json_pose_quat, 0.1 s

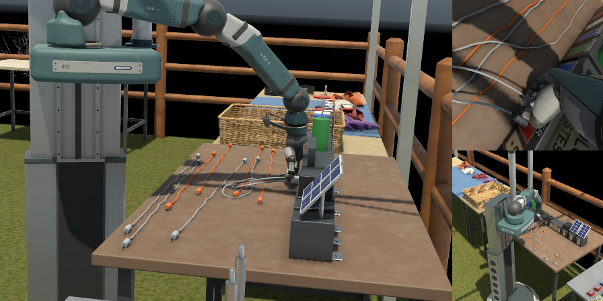R -13 610 25, 54 -15 -83, -75 36 -56, 0, tips 18 36 105, 19 57 107, 6 45 62. Base. Camera 1726 -29 498, -95 24 -21, 23 97 4
{"arm": {"position": [-0.013, 0.610, 0.025], "rotation": [0.195, -0.519, 0.802, -0.222], "gripper": 0.000, "thumb": [0.018, 0.036, 0.105], "index": [0.019, 0.057, 0.107], "middle": [0.006, 0.045, 0.062]}, "base": [0.000, 0.000, 0.000]}

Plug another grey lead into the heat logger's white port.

{"arm": {"position": [-0.013, 0.611, 0.026], "rotation": [0.194, -0.519, 0.803, -0.221], "thumb": [0.021, 0.055, 0.094], "index": [0.024, 0.036, 0.091], "middle": [0.006, 0.045, 0.063]}}
